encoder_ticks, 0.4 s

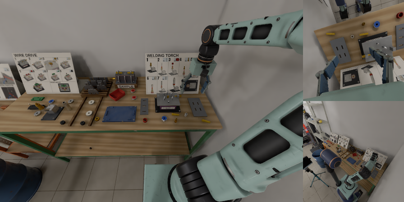R joints 74 28 79 104 -29 73 12, 448 -97 180, -1 1 -100, -1 100 1, 108. Torso joints 297. Base. Camera -1 136 582, 67 1 -74, 1 -100 0
2886,2369,2944,3228,1721,2877,2186,108,297,0,0,2048

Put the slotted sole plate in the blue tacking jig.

2862,2472,2842,3206,1616,2825,2143,108,297,0,0,2048
